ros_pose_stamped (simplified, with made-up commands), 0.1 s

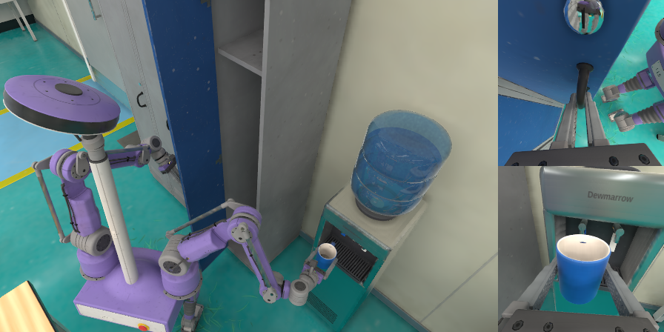R 118 -739 831, 87 -42 -26, -43 -90 0, 72. L 315 -51 889, -14 -56 -82, -97 24 1, 12. Camera -616 -554 2094, 67 14 -73, 21 -98 1
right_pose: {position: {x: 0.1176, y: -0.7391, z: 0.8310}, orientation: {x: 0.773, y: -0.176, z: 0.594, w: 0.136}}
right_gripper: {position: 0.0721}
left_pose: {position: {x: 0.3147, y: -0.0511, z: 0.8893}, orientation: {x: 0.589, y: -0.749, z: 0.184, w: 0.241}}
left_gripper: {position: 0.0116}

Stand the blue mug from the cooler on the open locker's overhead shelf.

right_pose: {position: {x: 0.1186, y: -0.7387, z: 0.8530}, orientation: {x: 0.773, y: -0.176, z: 0.594, w: 0.136}}
right_gripper: {position: 0.0621}
left_pose: {position: {x: 0.3162, y: -0.0514, z: 0.8873}, orientation: {x: 0.589, y: -0.751, z: 0.184, w: 0.236}}
left_gripper: {position: 0.0000}
